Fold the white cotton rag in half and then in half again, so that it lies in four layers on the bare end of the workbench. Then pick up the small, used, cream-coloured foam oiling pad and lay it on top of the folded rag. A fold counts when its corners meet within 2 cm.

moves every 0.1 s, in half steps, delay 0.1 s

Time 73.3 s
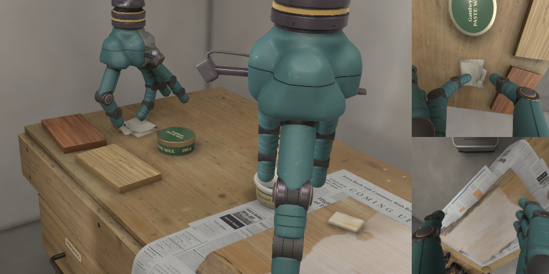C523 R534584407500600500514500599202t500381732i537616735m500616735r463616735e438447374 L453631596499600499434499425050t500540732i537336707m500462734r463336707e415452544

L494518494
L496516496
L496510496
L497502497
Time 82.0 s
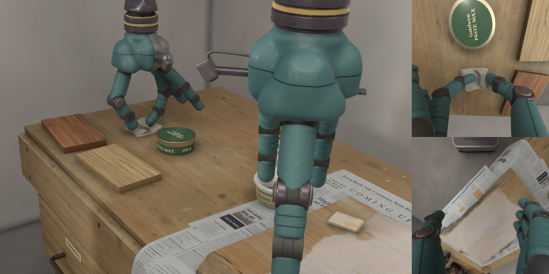C523 R534584407500600500514500599202t500381732i537616735m500616735r463616735e438447374 L461633595499600499424498435026t500529732i537336707m500474734r463339710e419455545

L500500497t500496500m500504500
L497500497t500496500m500505500
Lt500495500m500505500
Lt500495500m500505500
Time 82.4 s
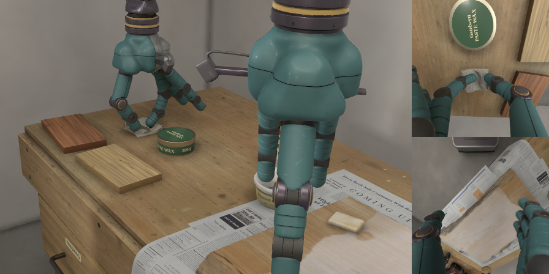C523 R534584407500600500514500599202t500381732i537616735m500616735r463616735e438447374 L462633595499600499424498435018t500525732i537335706m500478734r463340710e419455545

Lt500495500m500505500
Lt500495500m500505500
Lt500495500m500505500
Lt500495500m500505500
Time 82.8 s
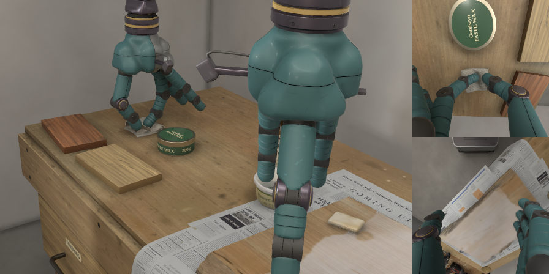C523 R534584407500600500514500599202t500381732i537616735m500616735r463616735e438447374 L461633595499600499424499435005t500518732i537335706m500485735r463340710e419455545

Lt500495500m500505500
Lt500495500m500505500
Lt500494500m500506500
Lt500497499m500504499
Lt500491496i500503503m500513494r500499499
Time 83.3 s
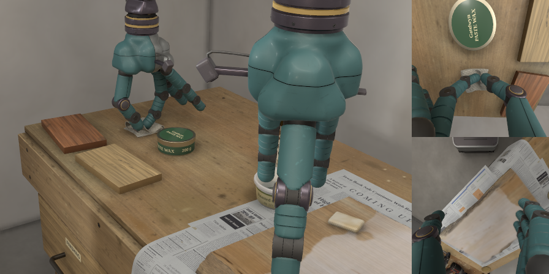C523 R534584407500600500514500599202t500381732i537616735m500616735r463616735e438447374 L461633595499600499424499435000t500515733i537335706m500487736r463340710e419455545

Lt500486494i500508507m500521491r500504503
Lt500483493i500510509m500525489r500509507
Li500510508r500510508
Li500510508r500507505
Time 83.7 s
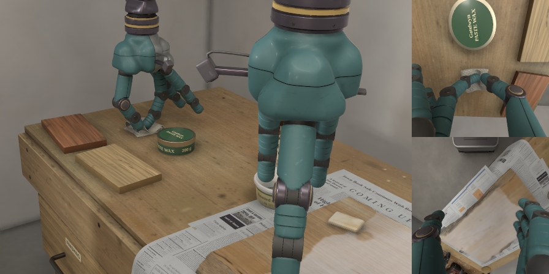C523 R534584407500600500514500599202t500381732i537616735m500616735r463616735e438447374 L461633595499600499424498435000t500514733i537344714m500488736r463351719e419455545

Li500510508r500504502
Li500511507r500503502
Li500506504r500506503
Li500506504r500508504
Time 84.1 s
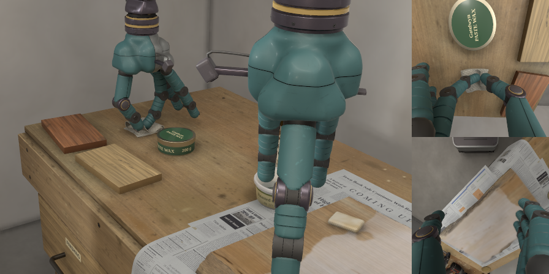C523 R534584407500600500514500599202t500381732i537616735m500616735r463616735e438447374 L461633595499600499424499435000t500514733i537358724m500488736r463356723e419455545

L493498496i500507504r500506503
L489498494i500505503r500508504
L487498493i500503501r500508504
L490498493i500503501r500508504
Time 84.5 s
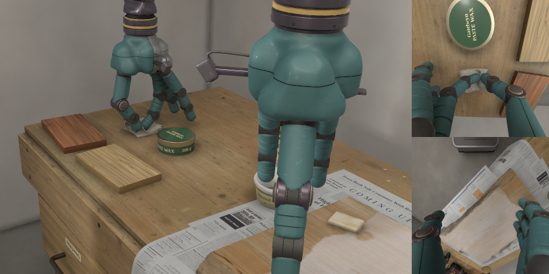C523 R534584407500600500514500599202t500381732i537616735m500616735r463616735e438447374 L460634594499600499424499435000t500514733i537364727m500488736r463367728e419455545

L492498494i500504502r500506503
Li500506503r500505502
Li500506503
L499496499
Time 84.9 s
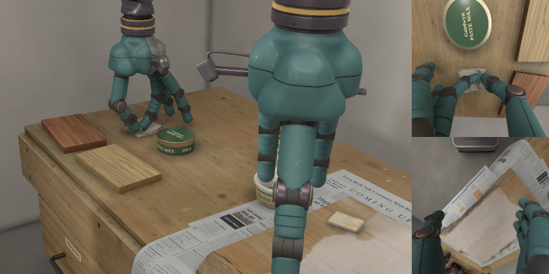C523 R534584407500600500514500599202t500381732i537616735m500616735r463616735e438447374 L459634594499600499424499435000t500514733i537369730m500488736r463375732e418455545

Li500503501
Li500503501
Lt500485493i500499499m500522489r500497498
L496494496t500494496i500484491m500512494r500482491
L493492493t500499498i500473483m500503497r500473484
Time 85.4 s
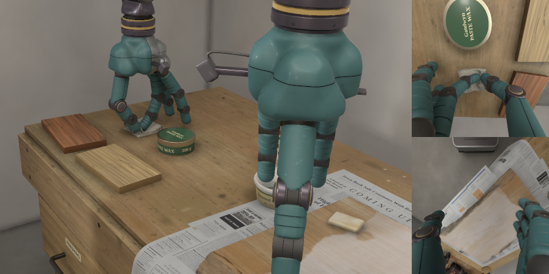C523 R534584407500600500514500599202t500381732i537616735m500616735r463616735e438447374 L459634593499600499424498435000t500515733i537369729m500488736r463370730e418455545

L492492494t500508499i500473482m500493499r500468479
L492492494t500503499i500481486m500497499r500477483
L492492494t500509500i500489492m500492500r500486489
L489492491t500504500i500493495m500496500
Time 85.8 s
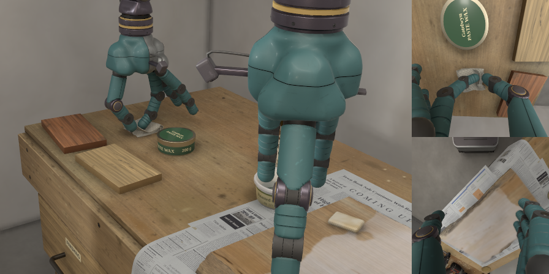C523 R534584407500600500514500599202t500381732i537616735m500616735r463616735e438447374 L458633592499600499424499435008t500520731i537341710m500483734r463338708e417453544

L486494489t500508500i500495496m500492500
L483494486t500504500i500498498m500496500
L483492486t500508500m500492500
L486486489t500504500m500496500
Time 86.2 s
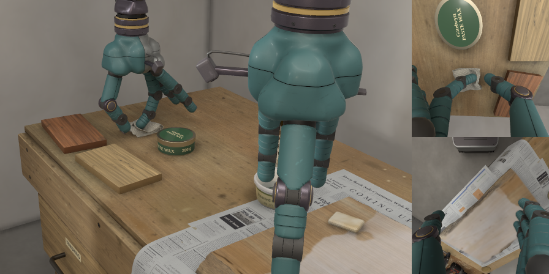C523 R534584407500600500514500599202t500381732i537616735m500616735r463616735e438447374 L455633590499600499424499435023t500527732i537336707m500476734r463335706e416451543

L490474490t500508500m500492500
L497458500t500504500m500496500
L507440516t500509500m500492500
L517434531
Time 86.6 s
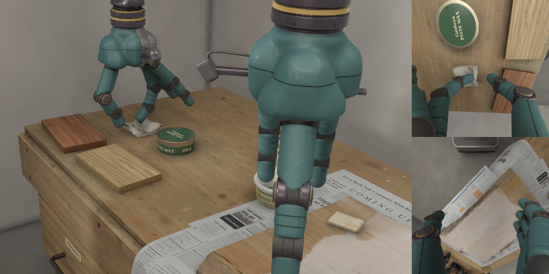C523 R534584407500600500514500599202t500381732i537616735m500616735r463616735e438447374 L455625591500600500424499435037t500534732i537336707m500468734r463335706e413446541

L525440545t500505500
L526452547
L522464540
L514476526
